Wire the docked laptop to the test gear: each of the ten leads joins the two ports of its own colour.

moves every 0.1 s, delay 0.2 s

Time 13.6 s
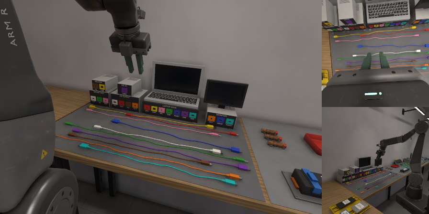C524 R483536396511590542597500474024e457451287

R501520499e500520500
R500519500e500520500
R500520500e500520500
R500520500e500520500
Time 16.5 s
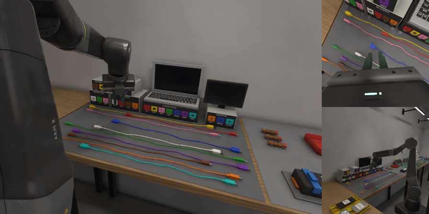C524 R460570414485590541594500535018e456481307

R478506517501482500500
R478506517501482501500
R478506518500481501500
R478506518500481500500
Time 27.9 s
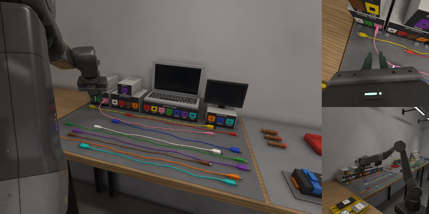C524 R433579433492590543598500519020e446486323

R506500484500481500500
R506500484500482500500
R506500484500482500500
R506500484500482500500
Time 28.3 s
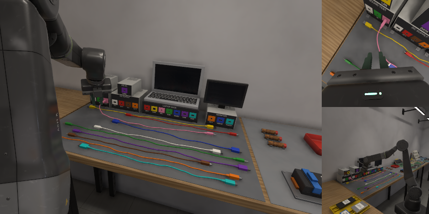C524 R436579426480590539589500545020e450484319

R506500483500482500500
R505501483500482500500
R505501484500482500500
R506502484499482500500
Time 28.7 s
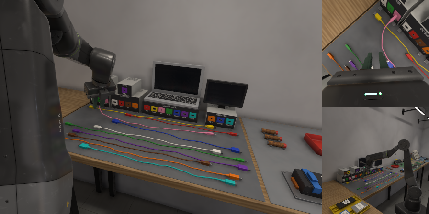C524 R438579419470590533574500568020e453483317

R506503484500481500500
R506503485500481500500
R505503485500482500500
R505504486500484500500
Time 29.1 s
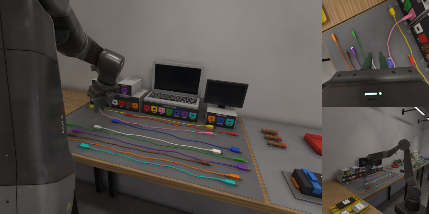C524 R441580413463590524555500584020e455483317

R504504488500487500500
R503502491500490500500
R502501494500494499500
hold
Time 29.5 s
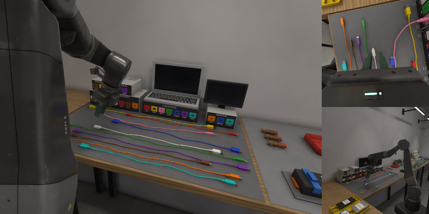C524 R443582407458590514531500595020e456484318

hold
hold
R497508499500499500500
R494518499500498500500
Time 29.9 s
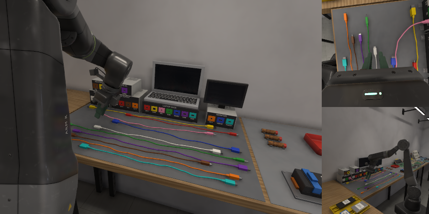C524 R443583406458590512528500596020e456484318

R493524500
R495524501500499500500
R497520500
R499515499
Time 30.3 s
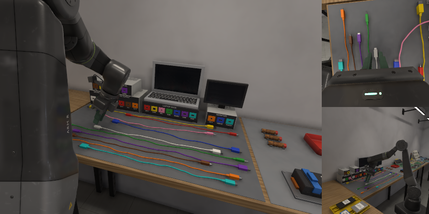C524 R440592407458590511526500597020e455486324

R500507499
hold
hold
R500501500500500500480
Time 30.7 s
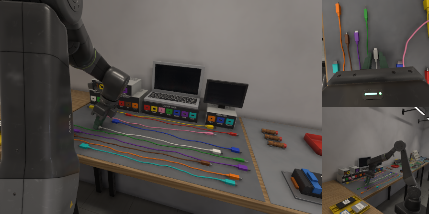C524 R440596407458590511525500597020e455487326

hold
hold
hold
hold
hold
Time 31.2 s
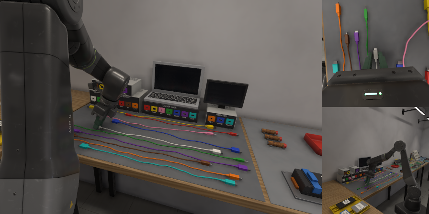C524 R440596407458590510525501597012e455487326

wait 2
R500490500501504500500
R500479500501508500500
R499470502500512500500
R496469506500515500500
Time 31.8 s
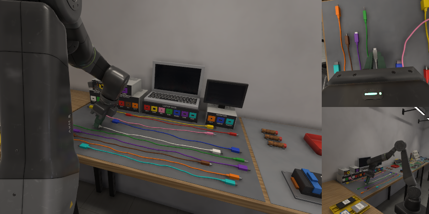C524 R440592407459590514531500595012e455485323

R492477511500517500500
R489488516500519500500
R487495520500519501500
R486497521500518501500
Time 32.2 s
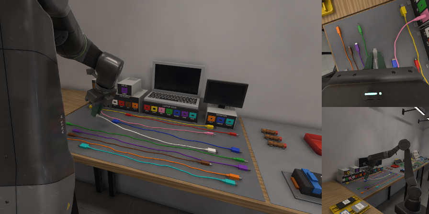C524 R437582412464590523554500584012e453483317

R487498521500518500500
R486499520500519500500
R486498520501519500500
R487497521501519500500
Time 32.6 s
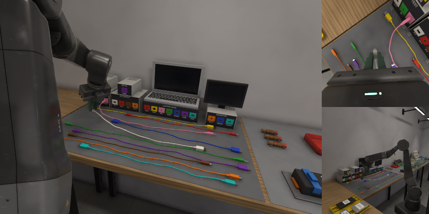C524 R431582420470590531573501568012e451484319

R487498521500519500500
R487498520500519500500
R486498520501519500500
R487497520501519500500
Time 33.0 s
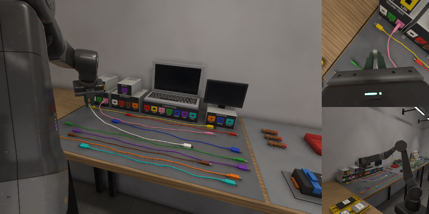C524 R424581430482590539591500542012e445487325

R487498521500519501500
R487498521500519501500
R487498520500519500500
R487498520500519500500
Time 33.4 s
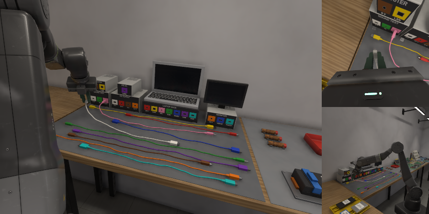C524 R418580439492590542598500517012e440490330

R489501521501518500500
R492507522501518500500
R498515522500516500500
R503519521500513500500
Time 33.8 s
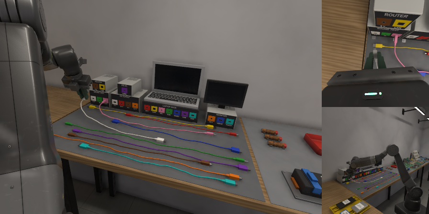C524 R412581449506590543599500486012e431497340

R506513518
R506505514501503500500
R504501508
hold
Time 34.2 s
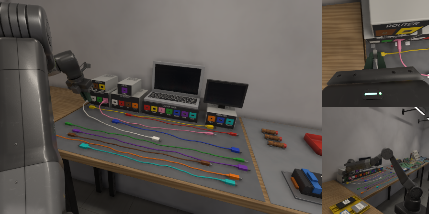C524 R414587458512590542596500473012e428504349

hold
hold
R501498503
R502498507
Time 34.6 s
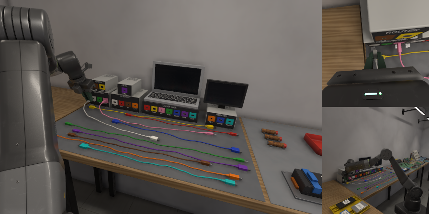C524 R414588459512590542596500473012e428505350

R503499508
R503499507
R503499505
hold
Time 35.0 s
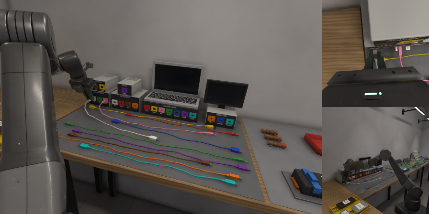C524 R415587461512590541596500473012e428506351

hold
R503499507
R504499511
hold
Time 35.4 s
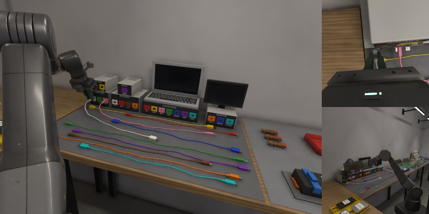C524 R415587462512591541596500473012e428507353

R503499508
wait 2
R501499502
R500499498
R500499497
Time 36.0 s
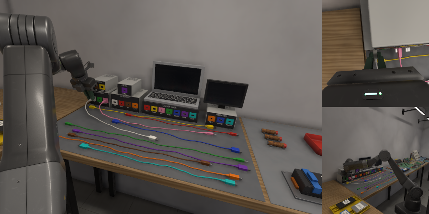C524 R415587462512591540596499473012e428508353

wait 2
R501499498500500500510
R501499497500500500508
hold
R500499497
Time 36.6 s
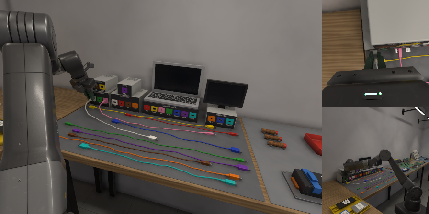C524 R415588462512590542596500473012e429507352

hold
hold
R499494497
R498486492
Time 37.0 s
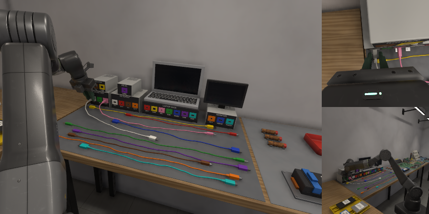C524 R415588462512590542596500473020e428506352

R495479482
R491477470500499500497
R491481465500495500500
R495490469500489500500
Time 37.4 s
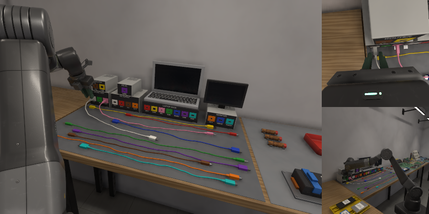C524 R413581457512590542596500473020e429501345

R498497475500484500500
R499500480499482500500
R500500483499482501500
R500500484500482501500
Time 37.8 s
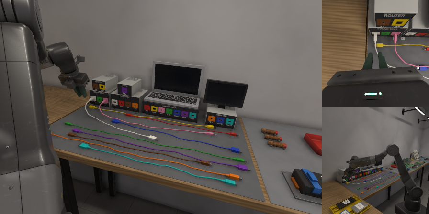C524 R411578445505590544599500488017e432495336

R500500483500482500500
R500501483500482500500
R500500483500482500500
R500500483500482500500
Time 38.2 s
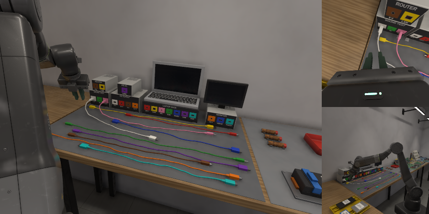C524 R411578437491590543598500519017e438490329

R500500483500482500500
R500501483500482500500
R500500483500481500500
R500500483500481500500
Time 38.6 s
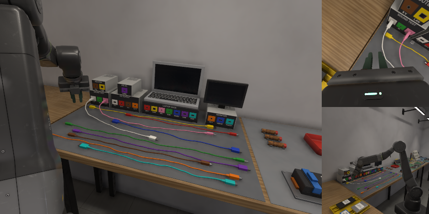C524 R411579430480590539589500545017e441487324

R501500483500482500500
R500501483500482500500
R500502484500482500500
R500502484500482500500
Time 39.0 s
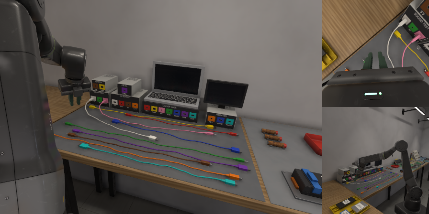C524 R411579423470590532573500568017e444486321

R500502484500481500500
R501503483500481500500
R501504484500483500500
R500503485500484500500
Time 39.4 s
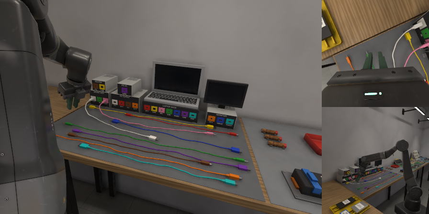C524 R411581416462590523551500586017e446485320

R500503487500486500500
R501502491500490500500
R501501494500494500500
hold
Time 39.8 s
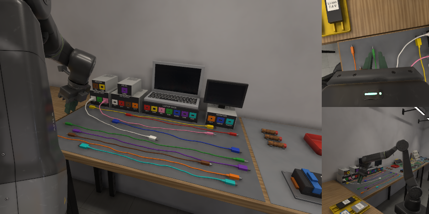C524 R411582410458590514531500595017e446485321

hold
hold
R498508500500499500500
R495518500500498499500
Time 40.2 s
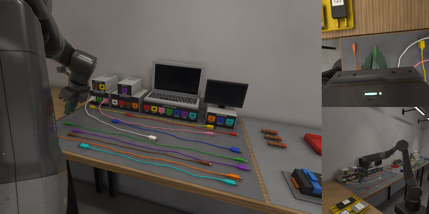C524 R411583410458590512527500596017e446485321

R494524500500498500500
R495524500
R497520500
R499515499
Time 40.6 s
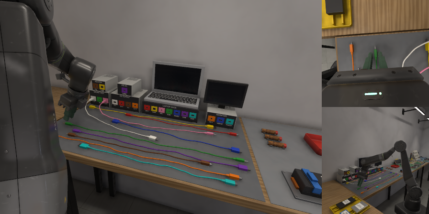C524 R409592410457590511525500597017e444487326

hold
R501501499
hold
R500500499500500499483
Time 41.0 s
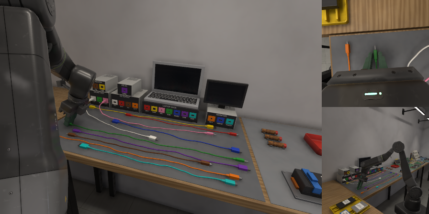C524 R409596410457590511525500597017e443488328

hold
hold
hold
hold
hold
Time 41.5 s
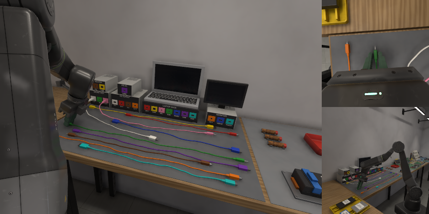C524 R408596410458590511525500597010e443488328

hold
hold
R501489499500503501500
R501478499500506501500
R501465499500509500500
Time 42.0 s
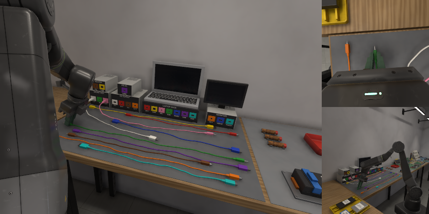C524 R408596410458590511525500597009e443488328

R500455499500513500500
R500449499500515500500
R500448499500515500500
R500448500500516500500
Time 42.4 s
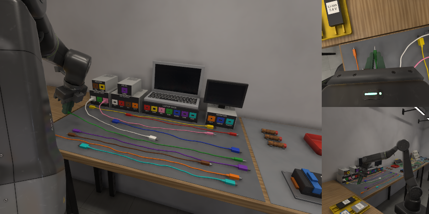C524 R409577410461590519544500590009e446484316

R502451502500517500500
R503459505500517500500
R504469508500518500500
R505480512500518500500
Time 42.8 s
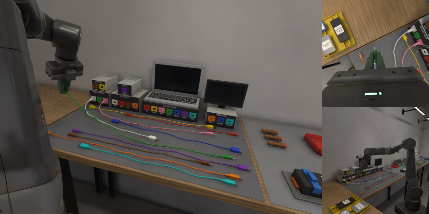C524 R409558411466590527562500578009e448481308

R505489514500518501500
R506495516500518501500
R507498516500518500500
R507499517500518500500
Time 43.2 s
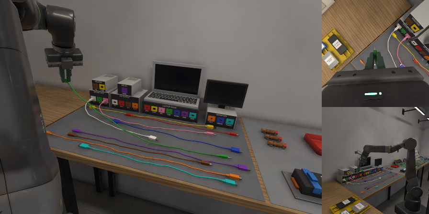C524 R411550417475590536583501556009e448481307

R507500517501518500500
R507500517500518500500
R507499517500518500500
R507500517500518500500
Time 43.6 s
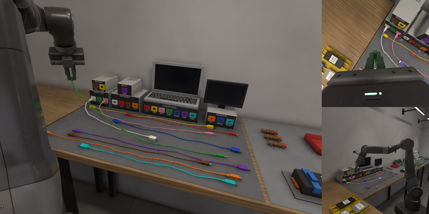C524 R414550425486590541595501531009e445483313

R507499517501518500500
R507500517500518500500
R508504517500518500500
R508517520500517499500
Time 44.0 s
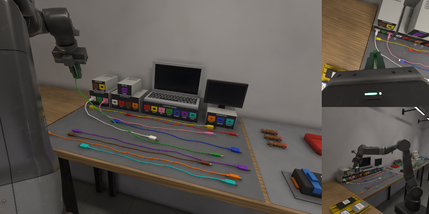C524 R416550432497590543600500507009e442485318

R508531521500514499500
R507542520501510500500
R507546517501507500500
R506548515500505500500
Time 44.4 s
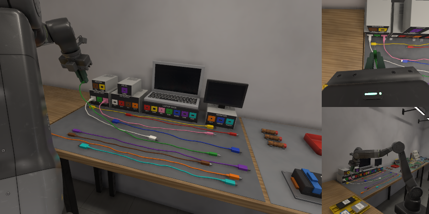C524 R419563443508590543598500482009e437490330

R505547515500505500500
R505540514500504500500
R505531513501503501500
R505518513
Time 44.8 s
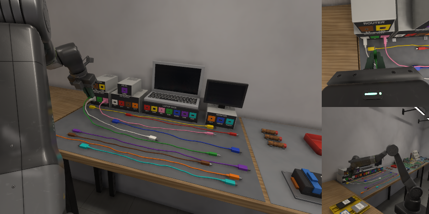C524 R421583450511590541597499475009e434497341

R505507512
R503500507
hold
hold
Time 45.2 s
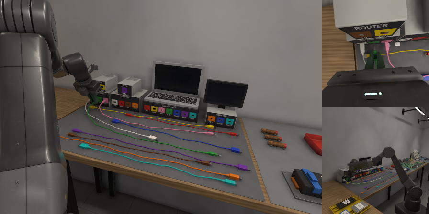C524 R423588455511590542596501473009e433501346

hold
R501499503
R503499507
R503500508
R503499507
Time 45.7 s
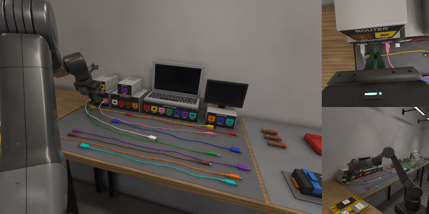C524 R423588456511590542596501473009e433502348

R502499504
hold
R501499501
hold
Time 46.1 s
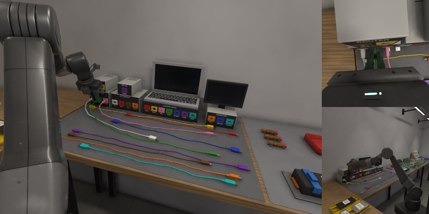C524 R424588458511590542596500473009e433503349

hold
R502499504
R503499508
R504499510
R504499511501500499500
hold
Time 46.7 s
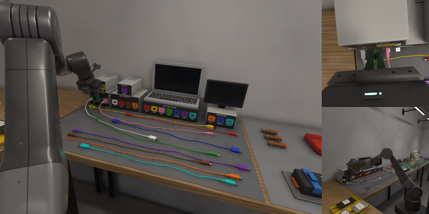C524 R424588460511591541596500473009e433504351

hold
R502499505
R501499502
R501499499
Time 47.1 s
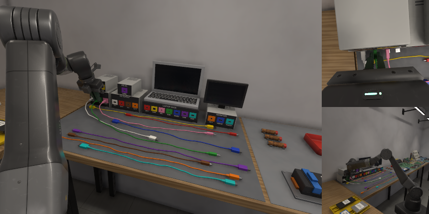C524 R424588460512591540596499473009e433505351

R500499498
R500499497
hold
hold
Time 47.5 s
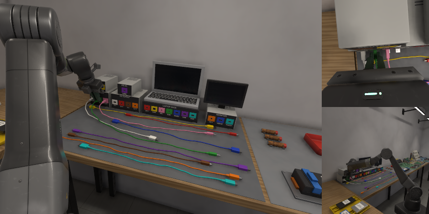C524 R424588460512590542596500473009e433504350

R501499498500500500510
R501499498500500500508
hold
R500499497
hold
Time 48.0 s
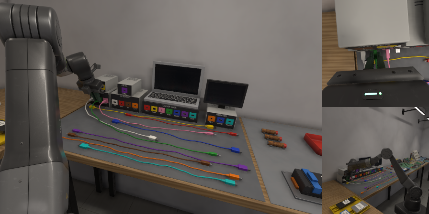C524 R424588460512590542596500473009e433504350

hold
R500494496
R498486491
R495479481500501501507
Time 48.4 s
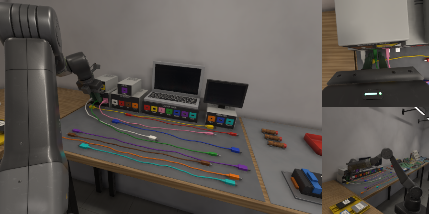C524 R424587459512590542596500473017e433503349

R492477468
R499481462500505500500
R514489465500512500500
R526497472499517500500
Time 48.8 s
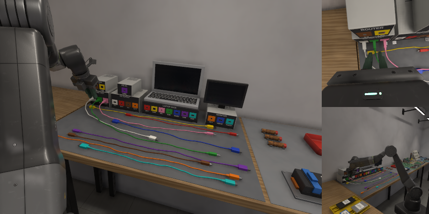C524 R422579447513590542595500470017e435495338

R531500475499519500500
R531500476500519500500
R532500476500519500500
R531500477500519499500
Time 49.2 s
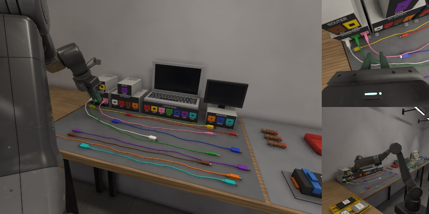C524 R433578437522590537586500448024e438492333

R531500477500519499500
R531500476500519500500
R531500476500518500500
R531500477499518500500
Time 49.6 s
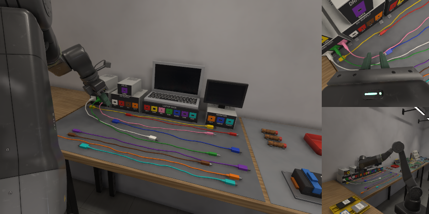C524 R449579427533590528565500424024e443488327

R531500477499519500500
R531500476500519500500
R531500476500519500500
R532500477500519500500
